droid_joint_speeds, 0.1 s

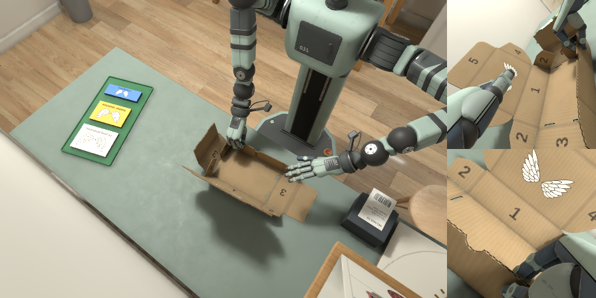R joints 135 -4 18 122 4 28 13, 480 -55 900, 3 25 -97, 100 6 4, 0, tips 14 32 104, 17 41 104, 7 42 104, -11 42 102. L joints 122 70 52 118 26 -9 -83, 479 196 973, 11 -25 -96, -67 70 -26, 25, tips 46 -87 62, 23 -121 81, 4 -129 85, -15 -121 82. Torso joints 719. Base. Camera 952 234 1878, -38 -30 -88, -58 82 -3

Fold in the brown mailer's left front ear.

[0.00, 0.01, 0.00, 0.01, -0.01, 0.01, -0.01, 1.00, 0.000, 0.000, 0.000, 0.000, 0.000, 0.000, 0.000, 0.000, 0.000, 0.000, 0.000, 0.000, 0.01, 0.01, 0.00, 0.02, 0.01, 0.02, 0.02, 0.69, 0.000, 0.000, 0.000, 0.000, 0.000, 0.000, 0.000, 0.000, 0.000, 0.000, 0.000, 0.000, 0.000, 0.000, 0.000, 0.00]
